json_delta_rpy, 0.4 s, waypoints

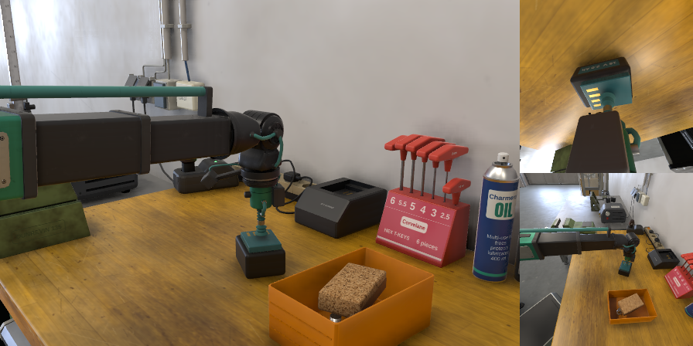R 660 -446 69, 0 0 -100, -94 -35 0, 0. Camera -246 -548 444, 96 11 -27, 11 -99 -1

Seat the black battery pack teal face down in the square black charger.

{"arm": {"position": {"x": 0.0, "y": 0.0, "z": -6.1}}}
